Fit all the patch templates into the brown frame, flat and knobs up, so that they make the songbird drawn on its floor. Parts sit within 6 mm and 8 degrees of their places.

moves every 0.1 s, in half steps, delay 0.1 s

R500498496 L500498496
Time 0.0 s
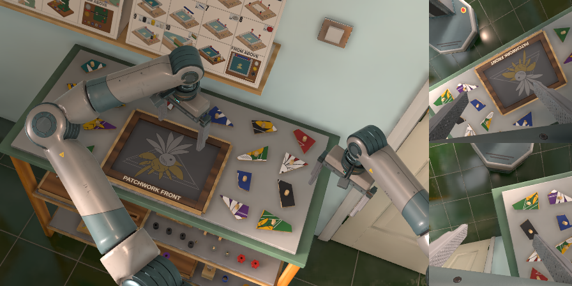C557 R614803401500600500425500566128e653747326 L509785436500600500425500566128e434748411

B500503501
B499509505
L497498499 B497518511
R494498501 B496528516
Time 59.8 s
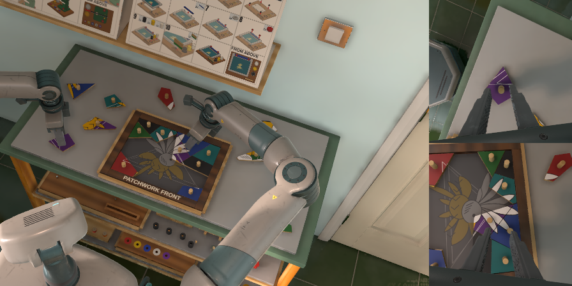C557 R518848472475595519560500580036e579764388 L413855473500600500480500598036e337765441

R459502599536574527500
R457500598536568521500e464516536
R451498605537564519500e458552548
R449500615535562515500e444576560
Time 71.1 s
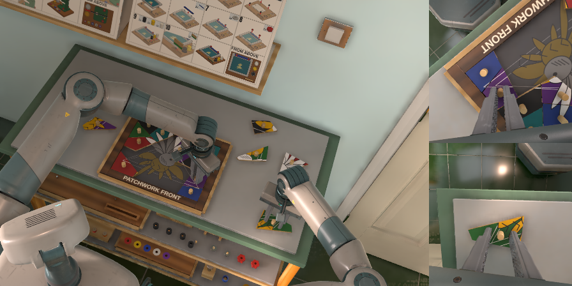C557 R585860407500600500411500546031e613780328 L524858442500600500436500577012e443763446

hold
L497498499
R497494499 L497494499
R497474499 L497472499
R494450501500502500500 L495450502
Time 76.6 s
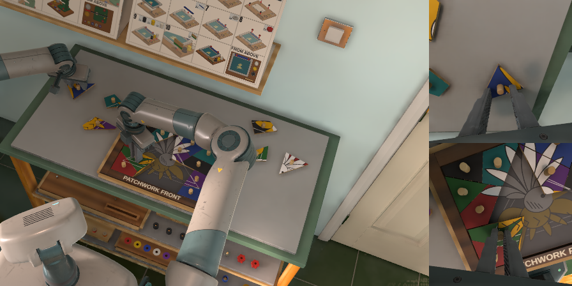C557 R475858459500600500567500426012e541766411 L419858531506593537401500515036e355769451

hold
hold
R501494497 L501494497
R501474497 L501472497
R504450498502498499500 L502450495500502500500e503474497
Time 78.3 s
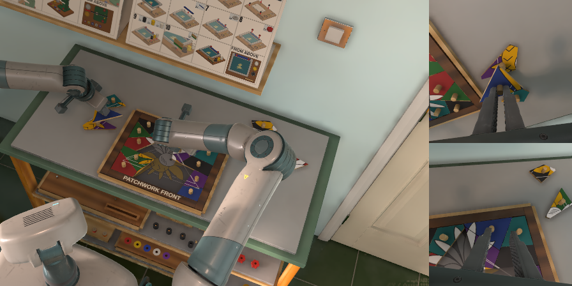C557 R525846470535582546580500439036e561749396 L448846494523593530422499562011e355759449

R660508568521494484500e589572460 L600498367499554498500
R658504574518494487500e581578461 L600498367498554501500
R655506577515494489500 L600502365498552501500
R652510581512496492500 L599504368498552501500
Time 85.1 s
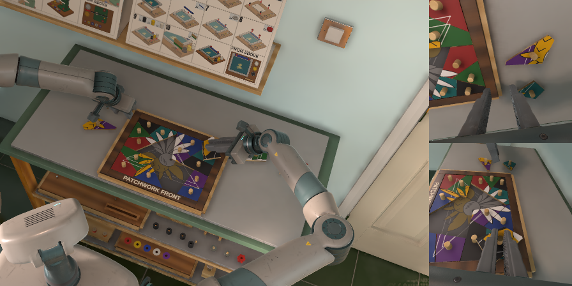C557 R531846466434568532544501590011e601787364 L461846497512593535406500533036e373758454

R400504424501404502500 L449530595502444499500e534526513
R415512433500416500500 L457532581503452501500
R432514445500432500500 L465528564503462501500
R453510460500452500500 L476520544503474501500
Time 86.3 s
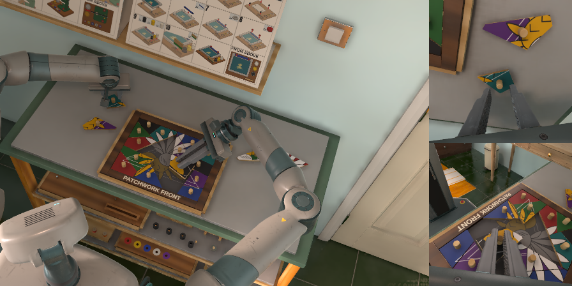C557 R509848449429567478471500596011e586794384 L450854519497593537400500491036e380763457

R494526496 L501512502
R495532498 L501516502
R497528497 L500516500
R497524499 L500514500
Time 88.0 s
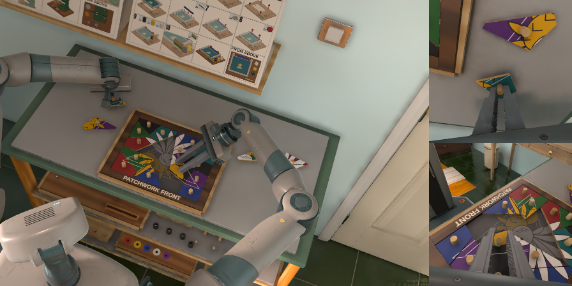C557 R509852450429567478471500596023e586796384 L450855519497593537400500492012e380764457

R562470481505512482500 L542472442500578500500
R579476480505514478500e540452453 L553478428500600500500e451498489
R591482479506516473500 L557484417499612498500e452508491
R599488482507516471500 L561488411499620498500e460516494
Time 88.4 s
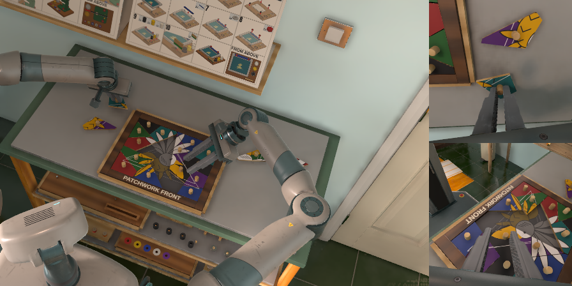C557 R518846447434573484476500597036e592789378 L456850512510593536404500528012e374762455

R604494486507516471500 L564490408499624498500e471524498
R606498492505516472500 L564490408499626498500e484530503
R608500495505516472500 L563490406499626498500e499534507
R607502500502516471500 L561488407499626498500
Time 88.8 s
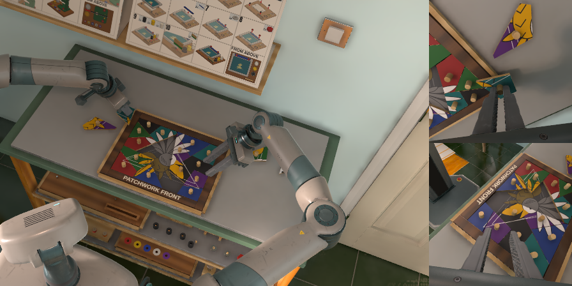C557 R534845445445583492485500599036e598782369 L466848498530593521442500581012e368764455

R607500504502516471500 L560488405499626498500
R607502509502516471500 L560488405499628498500
R607502513503516472500 L558490406499628498500e571540521
R607506518501516473500 L558494406501628497500e590532521
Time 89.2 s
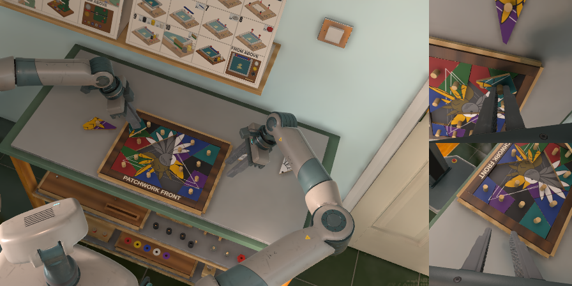C557 R551846446458591497494500600036e600777365 L475847483537593497506501600012e371770457

R608508520499516474500 L558494404501626497500e605528519
R605508523499516474500 L558496404499626498500e618528515
R604508528499514474500 L556498405499626498500e632526511
R603510530499514474500 L555498407499626498500e642522504
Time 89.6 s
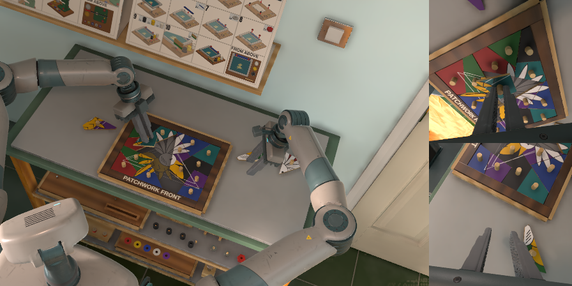C557 R568847449471596501503500600036e600775364 L485846469527593474569500573012e386775459

R600512532499514474500 L553498408499626498500e650518496
R599516534499514474500 L552498411500626500500e652516487
R597520535497512475500 L552500411500626500500e654510477
R593520537498512477500 L551506413500622500500e651510469
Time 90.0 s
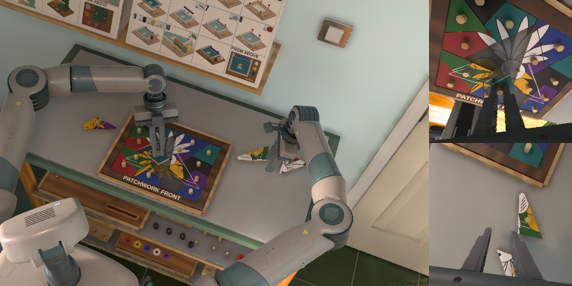C557 R584849454484599502511500599036e598774368 L494846454504593463599500512012e408777459

R586522536497512479500 L547512420500616500500e638514464
R576520532498510481500 L541514431500600500500e620512464
R560516526497508484500 L534514443500582500500e594510466
R541510519499506487500 L522510462499558498500
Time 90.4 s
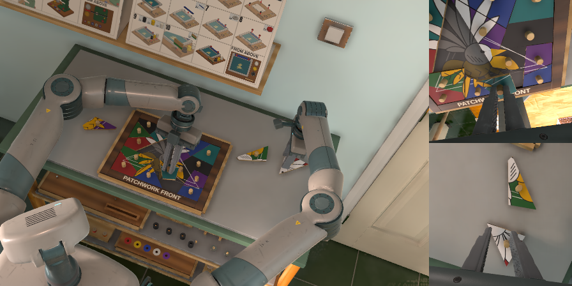C557 R599853460495600500517500599036e593776375 L502848441481593468587501450012e430778455

L512506477
hold
hold
R497498499
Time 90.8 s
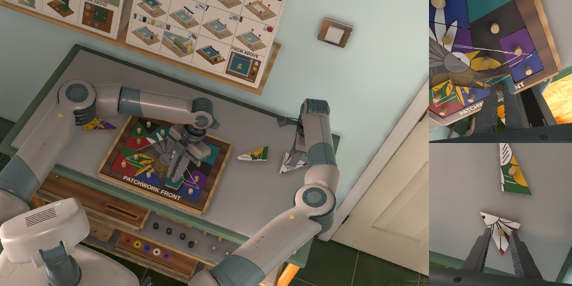C557 R604855462500600500520500598036e591777378 L505849437474593473572500430012e437779452

hold
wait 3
L494500501
hold
hold
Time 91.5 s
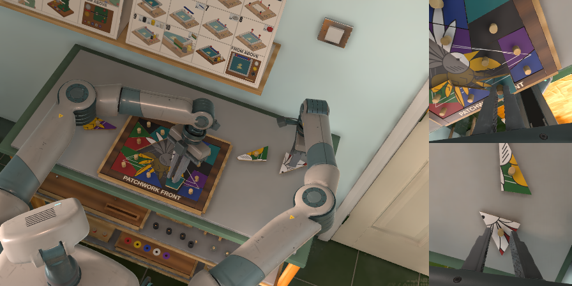C557 R604855462500600500520500598036e591777378 L505849437474593473571500430012e437779452

hold
hold
R497502499 L494508501500502500500
R497508499 L492520501
R497514499 L492528501
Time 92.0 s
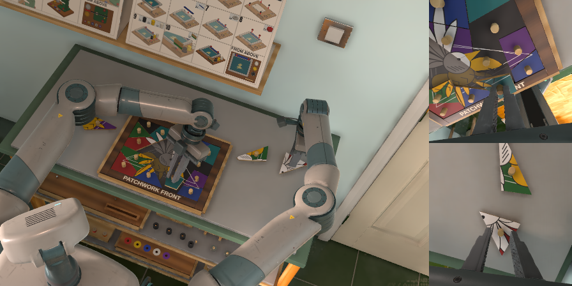C557 R605855462500600500520500598036e591777378 L505850437474593473571500430012e437779452

R497516499 L494528501
R497516499 L496524500
R497514499 L497518499
R497510499 L503512497
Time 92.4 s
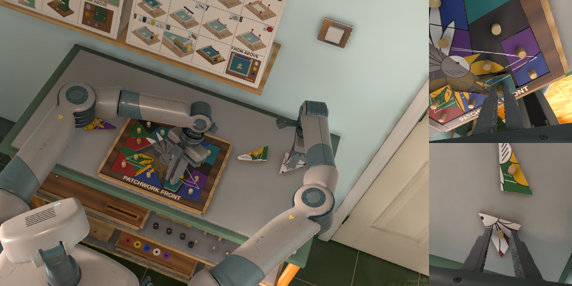C557 R604858463500600500520500598036e591778379 L504854437474593473571500429012e437782452

R497506499 L506508495
L506504495
R498500496500500500464 L505504496500500500511
hold
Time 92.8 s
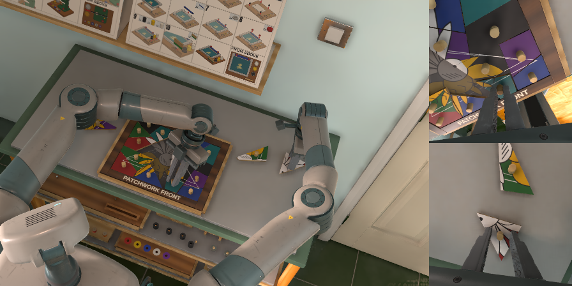C557 R605860463500600500520500598036e591779379 L505856437474593473571500429012e438784452

hold
L497498499
R497494499 L497494499
R497474499 L497472499
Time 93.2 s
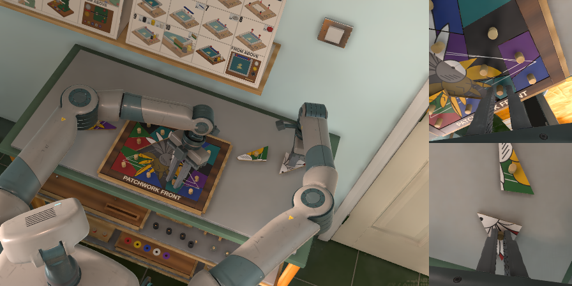C557 R605860463500600500520500598011e591779379 L505857437473593473571500429023e438784452

R494452496500498500500 L496450500502498499500e502470499
R474444485500490500500 L483446510504492498500e481466506
R448452473500478500500 L467454524505484496513e461468515
R415464457500464500500 L446466540506474495500e424478526
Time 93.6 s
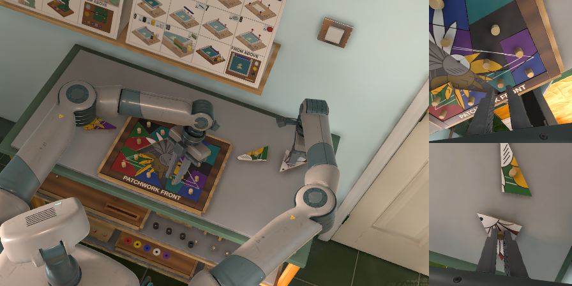C557 R603854462500600500517500599011e591776378 L504851438474593474572501431023e437780452

R386470446500454500500 L429472556507464492500e400480532
R362476442500446500500 L417480568509456491500e381480532
R346478440498440501500 L407488575512450492500
R337480444499438503500e499474494 L403494577515448493500
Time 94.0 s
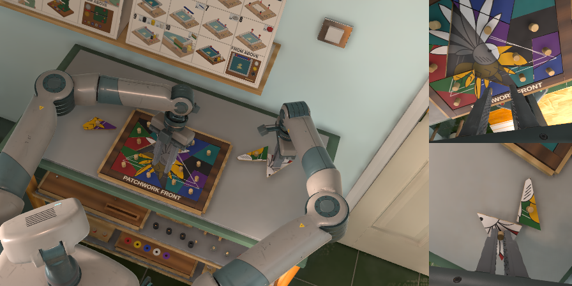C557 R586849454501600501492500600011e596771370 L494847447483595474584500446036e423776457

R331484451499438503500 L400498580515448493500
R328488463499440503500 L400500580515448495500
R326492475498442501500 L400500580515448495500
R325494491498446501500 L400500580516448497500e387494498
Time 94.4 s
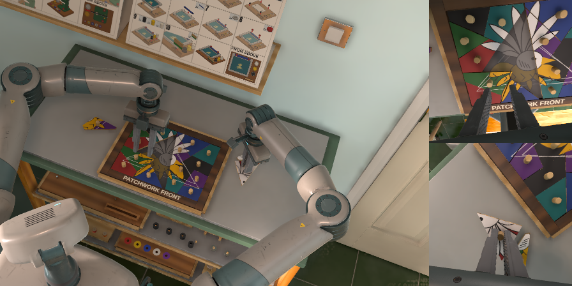C557 R560847447500600501460499592011e596767369 L478846459494597478596500473036e401774460

R325496506498450501500 L399500583517448499500e394490493
R330498526499456503500 L399500583517448499500e401492490
R333500542499460503500 L399502583518448501500e408492486
R342502562501466502500 L400512580516448502500
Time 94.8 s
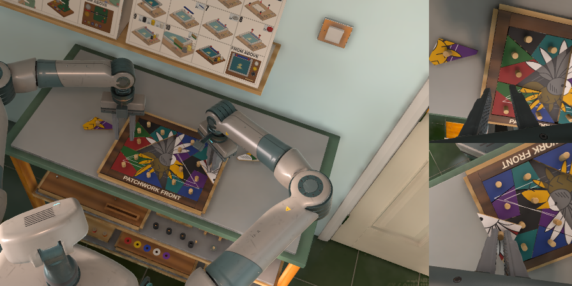C557 R533847449500600500437500578011e586765381 L463847473500599486600500501036e383773459

R348502577501474502500e377510606 L404520578517450503500
R366508587502480499500e371514599 L408530572515454504500
R382514588 L418534566515458504500
R408516579503492501500 L432532553511464504500
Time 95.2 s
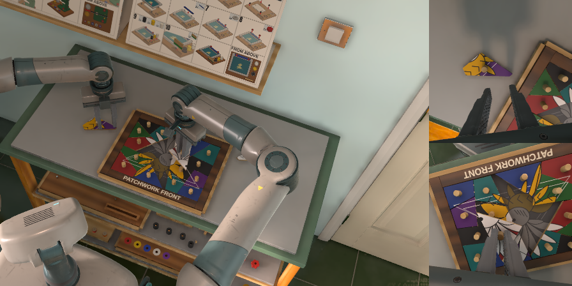C557 R510848462500600499426501567011e568766398 L448850485501600495596500528036e370773457

R433514565 L448528541509472505500
R462510541 L469516525
hold
R496500506 L496500502503498501500
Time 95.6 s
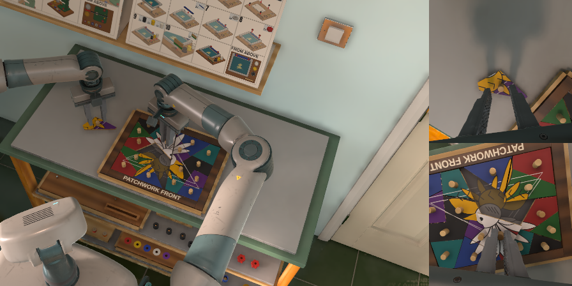C557 R499850472500600499425500566011e554770407 L439855492500600499591501542036e364775455

hold
hold
hold
hold
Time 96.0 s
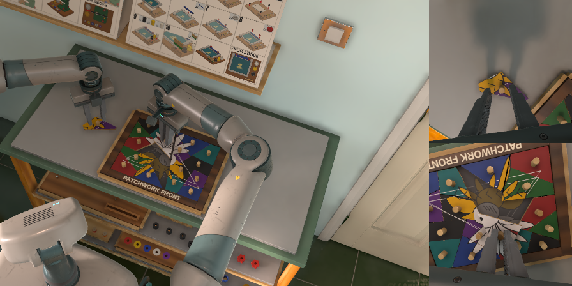C557 R498850472500600500425500566011e553770407 L439855492500600500591500542036e363776455

hold
R503498497 L503496497
R505498498 L505496496
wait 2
R503498497
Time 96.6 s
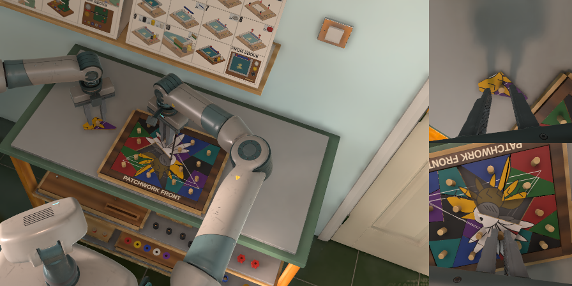C557 R499850472500600500425500566011e553770407 L439855492500600500591500542036e364775455

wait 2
R499510494 L502504499
R499522492 L502510499
R499530492 L502514499500498500500
R499530494 L502514499
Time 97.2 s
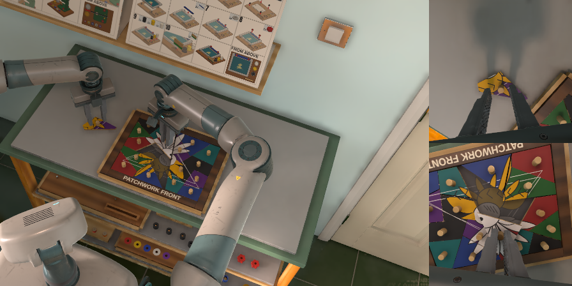C557 R499852472500600500425500566011e553771407 L440856492500600500591500542036e364776455

R500526496 L502514499
R501520497 L501514497
R504512500 L501512497
R507506506 L501508497
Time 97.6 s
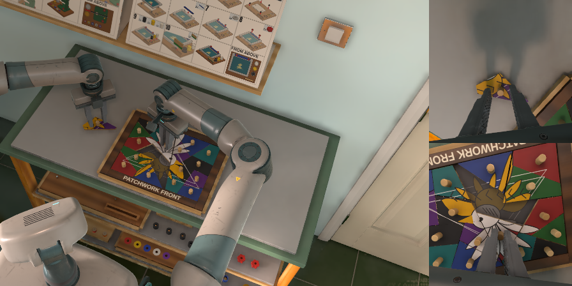C557 R499857471500600500425500566011e554773407 L440858493500600500590500543036e364777456

R505504506
R503502503500500500512 L501502497500500500464
hold
R501500497
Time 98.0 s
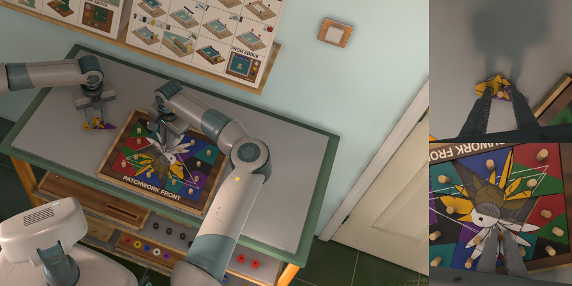C557 R499858472500600500425500566011e553774408 L440860493500600500590500543036e364778456

hold
R501494497 L501494497
R501474497 L501472497
R502450495500502500500 L503450497502502499500e504472498
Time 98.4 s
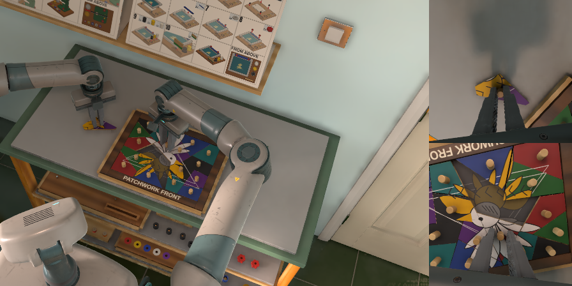C557 R499858473500600500425500566023e553775408 L440860492500600499590501543012e364778456

R511444480498516501500 L512442488502508499500
R523448459497532503513 L526448475500518500500
R541462435494554507500e563470461 L546456460500528500500
R562470417493572510500 L564460447500538500500
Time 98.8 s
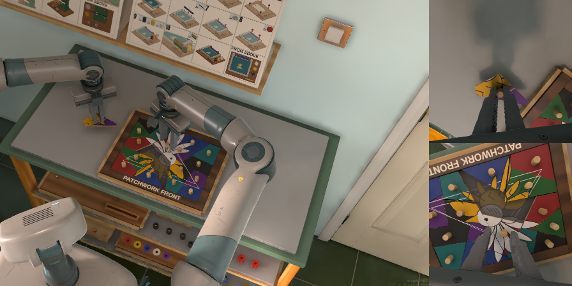C557 R501850469499600499431500573036e555770406 L442852491500600500592500538012e364774455

R582478408492586512500 L579468436500548500500
R597486408493594514500 L586478428500554500500
R614492422494594516500 L591490424498558501500e575494515
R627496441496590515500 L593496423498558501500
